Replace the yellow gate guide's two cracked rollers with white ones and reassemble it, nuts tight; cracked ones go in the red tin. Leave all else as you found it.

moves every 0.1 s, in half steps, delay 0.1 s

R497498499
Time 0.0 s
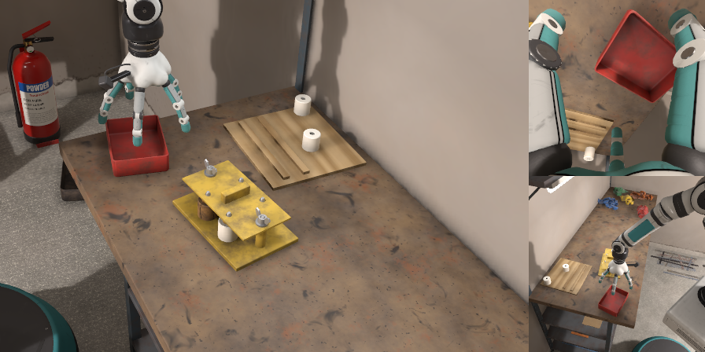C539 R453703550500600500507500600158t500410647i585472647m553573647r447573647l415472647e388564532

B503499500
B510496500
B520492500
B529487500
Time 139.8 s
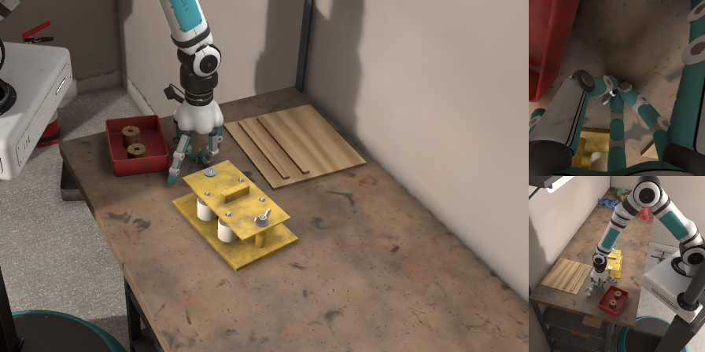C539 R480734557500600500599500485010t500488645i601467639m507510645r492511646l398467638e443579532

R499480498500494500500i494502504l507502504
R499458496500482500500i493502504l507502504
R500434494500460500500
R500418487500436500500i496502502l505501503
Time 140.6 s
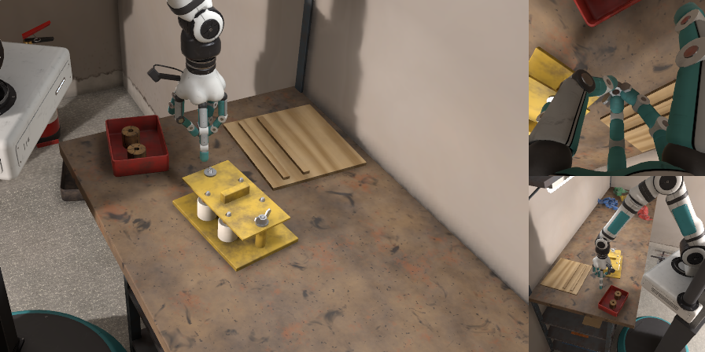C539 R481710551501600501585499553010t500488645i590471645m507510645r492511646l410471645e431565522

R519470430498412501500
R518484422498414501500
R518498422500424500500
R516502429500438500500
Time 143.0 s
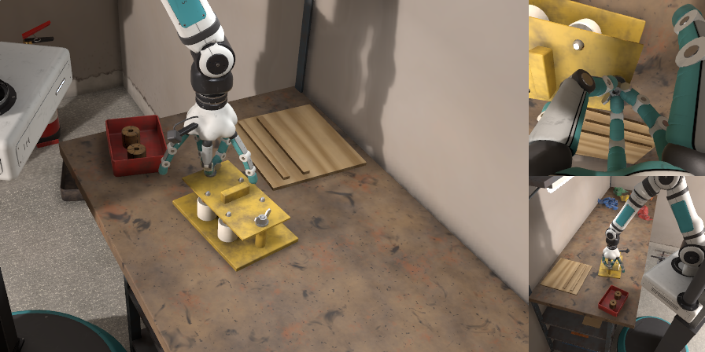C539 R488715525500600500507500600011t500487646i589471645m507510646r492511646l411471645e437565510

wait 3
Rt500515491m492490493r508488492
Rt500504498m497497498r503496498
R499500498t500499500m501500500r500501500
hold
Rt500500499m500501499r499501499
Rt500500499m500501499
Rt500497500m502503500r498502500
Rt500492500i509497495m505507500r495506500l491497495
Rt500488501i516495491m507510501r493509501l487496492
Rt500488501i516495490m507510501r493510501l486495491
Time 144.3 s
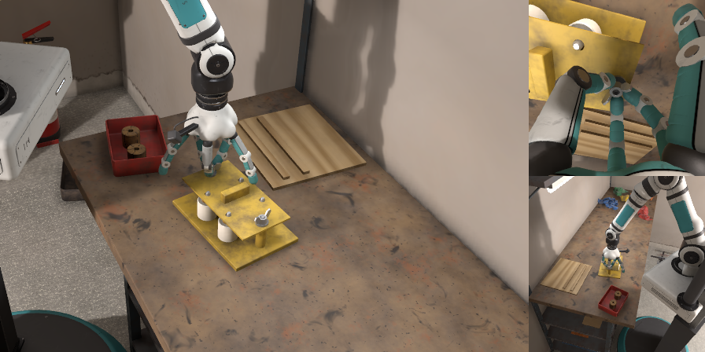C539 R488715525500600500507500600020t500482646i591470644m510514645r489515645l409470644e437565510

Ri514496490r496506501l487496491
Ri509497493l489497492
Ri506498495r499501500l492498494
Ri503499497
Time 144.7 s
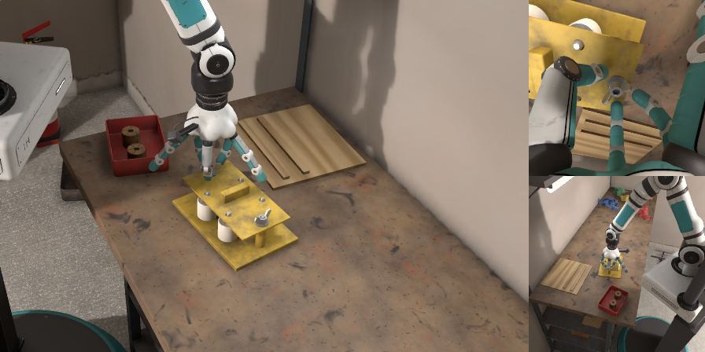C539 R488715525500600500507500600042t500470647i609464632m517523646r483523646l392465633e437565510

Rl498499498
Rl498499498
R497496499i501500499
R497494499
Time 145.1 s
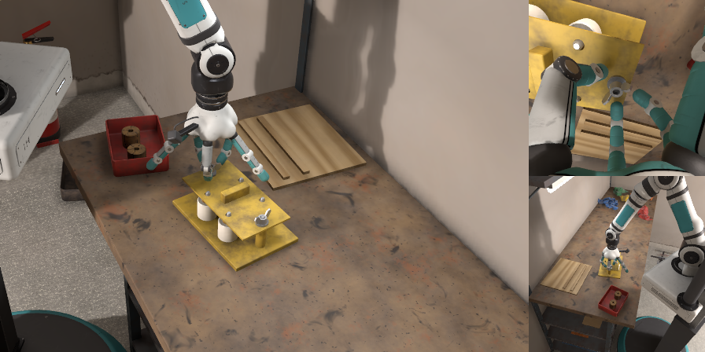C539 R488715525500600500507500600043t500470647i612464630m517524646r482524646l388464630e437565510

R494492502
R479488518500504500500
R467486534500510500500
R477490546500512500500
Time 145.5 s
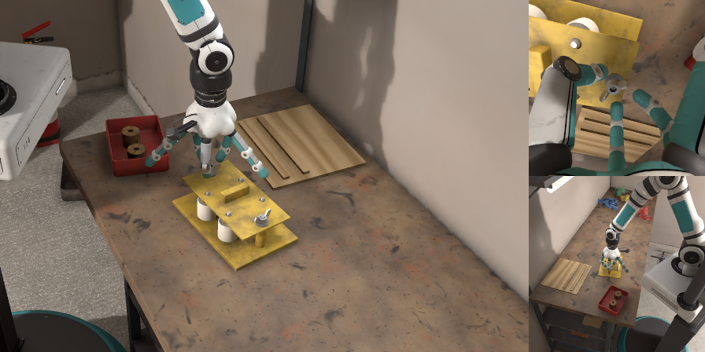C539 R486714527500600500508500600044t500470647i613464629m517524646r482524646l387463629e435564510

R497496547502512499500
R522500541502512499500
R539500529500512500500t500503499
R551498506500512500500
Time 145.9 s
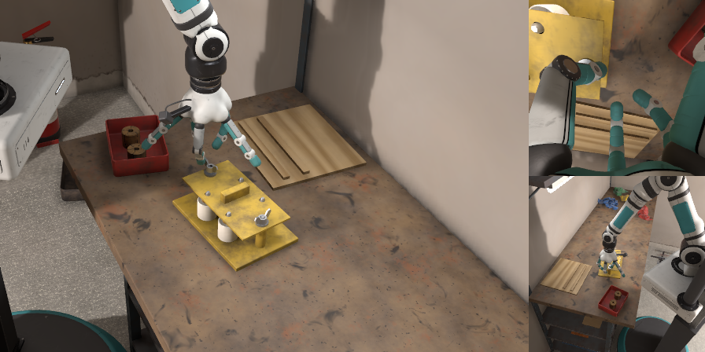C539 R485713537500600500517500598045t500468647i613464629m517524646r482524646l387463629e434565515

R549498482502512499500
R535498459502512499500t500503499
R514498449500512500500
R487500449500512500500t500499500
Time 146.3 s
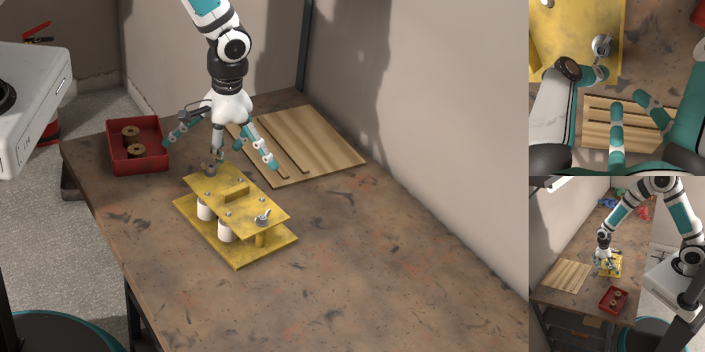C539 R495713534500600500526500596042t500473646i613464629m517524646r482524646l387463629e439567514

R466500461500512500500t500497501
R452500482500512500500t500495501
R451500506500512500500t500494502
R463498529500512500500t500495502
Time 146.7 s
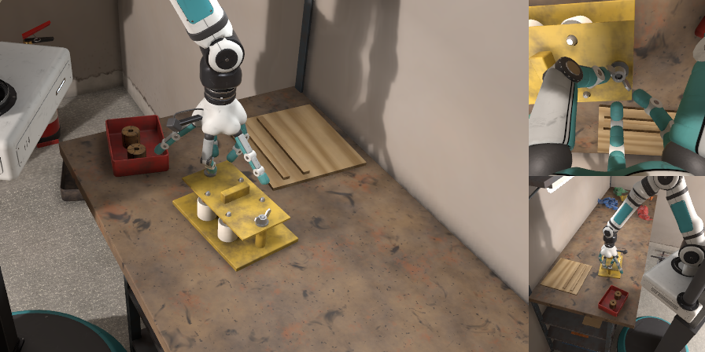C539 R490713527500600500535500594042t500473645i613464629m517524646r482524646l387463629e436565510

R481498544500512500500
R507498546500512500500
R529500537500512500500
R546500516502512499500t500503499
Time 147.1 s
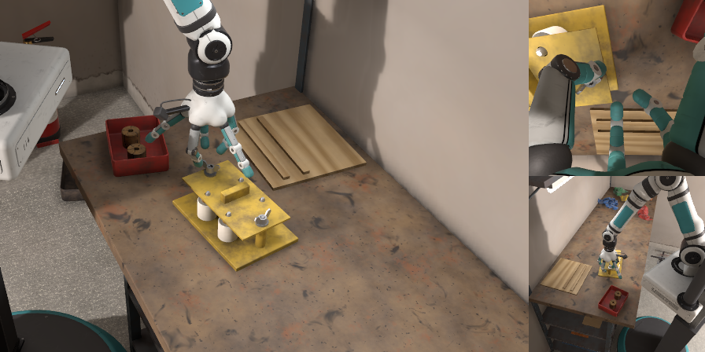C539 R486713535500600500543501590046t500466648i613464629m517524646r482524646l387463629e435565514

R551498495502512499500t500504499
R543498471502512499500t500505498
R529498454500512500500t500505498
R503498446499512498500
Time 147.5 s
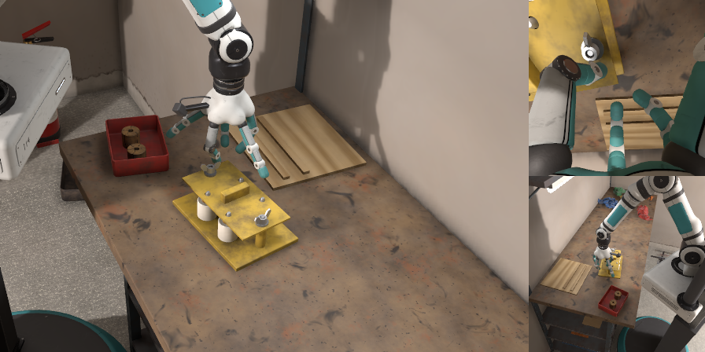C539 R496713535500600500552500586044t500470647i613464629m517524646r482524646l387463629e439568514

R480500452499512498500
R458500470500512500500t500497501
R450498489500512500500t500496502
R454498515500510500500t500495502
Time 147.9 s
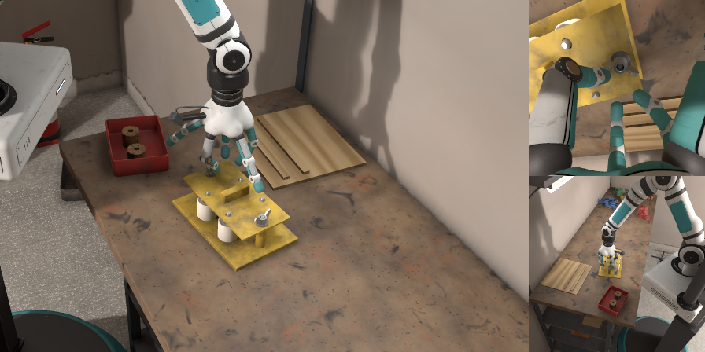C539 R494713526500600500559500581041t500474645i613464629m517524646r482524646l387463629e438566510

R467500534500512500500t500495502
R492500545500512500500
R517498543500512500500t500499501
R539498529500512500500
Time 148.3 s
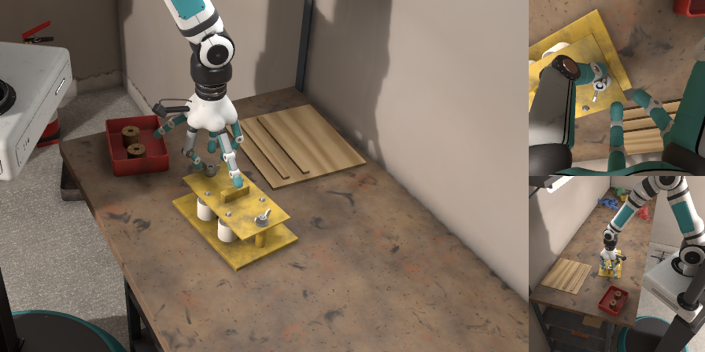C539 R488713532500600500566500575045t500467647i613464629m517524646r482524646l387463629e435565513

R549498509502512499500t500503499
R547500482502512499500
R536498463502512499500t500505498
R517498450500512500500t500505499
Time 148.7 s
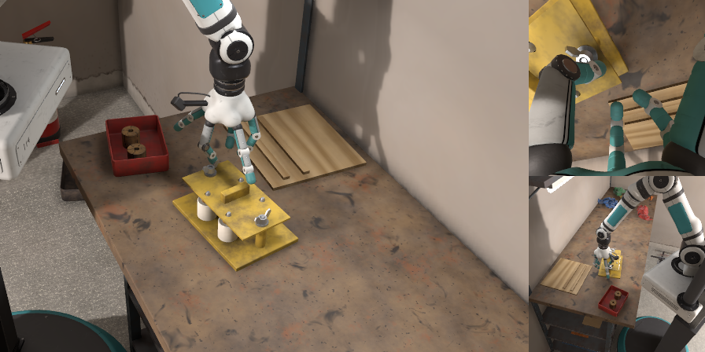C539 R497713535500600500573500569046t500467648i613464629m517524646r482524646l387463629e440568514

R493498448500512500500
R469498458499512498500
R454500475499512498500t500497501
R450500502500512500500
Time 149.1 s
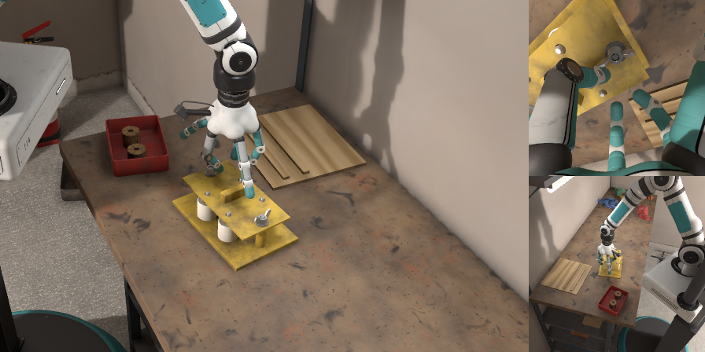C539 R497713525500600500579500562041t500475646i613464629m517524646r482524646l387463629e440567509

R457500523500512500500t500495501
R477500539500512500500t500495501
R500498544500512500500t500496501
R525498538500512500500
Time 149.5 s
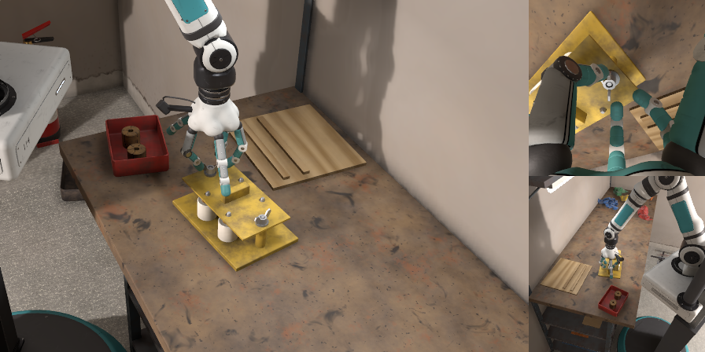C539 R489713529500600500584500554044t500470647i613464629m517524646r482524646l387463629e436565511

R543498521502512499500
R549500496502512499500t500503499
R546498474502512499500t500504499
R527498455500512500500t500505498
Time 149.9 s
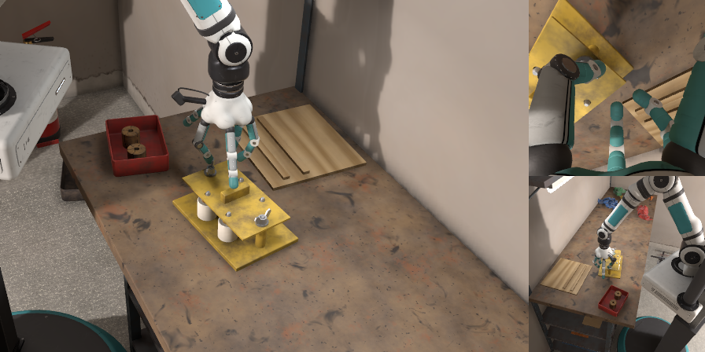C539 R496714534500600500589500546047t500465648i613464629m517524646r482524646l387463629e440568514

R505498446500512500500t500505498
R479498450500512500500
R460498463499512498500
R451500487500512500500t500498501
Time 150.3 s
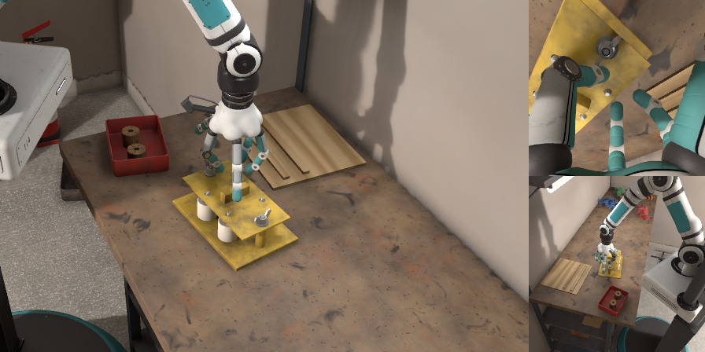C539 R499714525500600500593500538041t500473645i613464629m517524646r482524646l387463629e441568509

R453500510500512500500t500496502
R468500532500512500500
R486498541500510500500t500495502
R504498537500506500500t500496502
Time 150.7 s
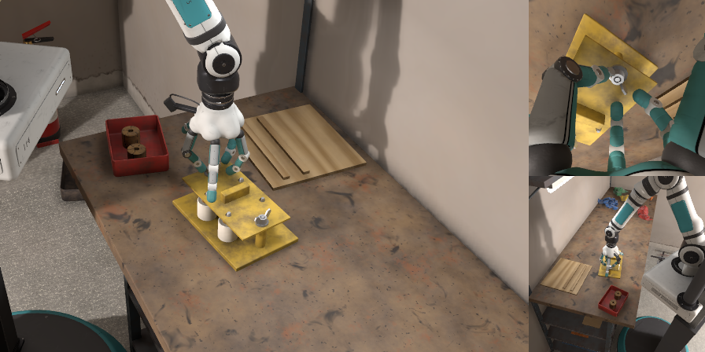C539 R490714525500600500596500529042t500472646i613464629m517524646r482524646l387463629e437565510

R513498525
R510498511
R502498499t500503499
R492498484t500505498
